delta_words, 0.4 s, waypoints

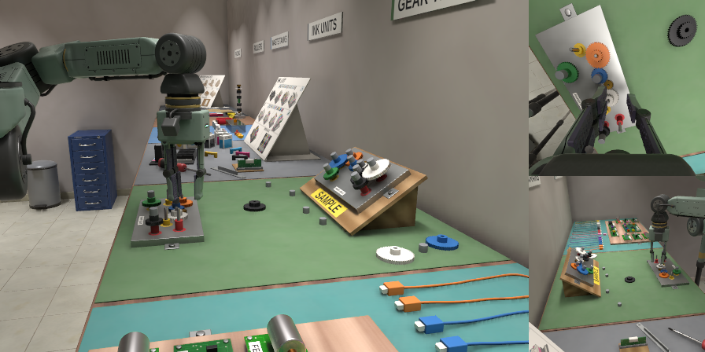R -147 213 784, -1 100 -1, 99 0 -14, 33. Base. Camera 1102, 0 23 97, 100 0 0

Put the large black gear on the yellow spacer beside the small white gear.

R right 121 down 9 away 87 tipaway 0 open 1
